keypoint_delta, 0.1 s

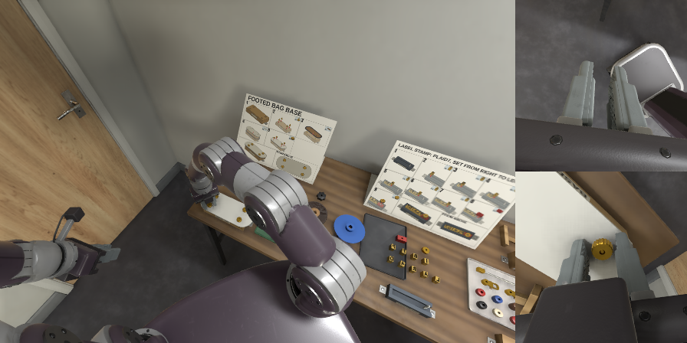R -196 826 460, 1 100 0, -89 1 -45, 29. L -376 590 189, 13 92 38, 94 1 -34, 18. Base. Head -23 53. Camera 884, 0 80 60, 100 0 0

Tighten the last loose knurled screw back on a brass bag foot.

R500500500501500499501500500 L500500500500500500500500500 B500500500
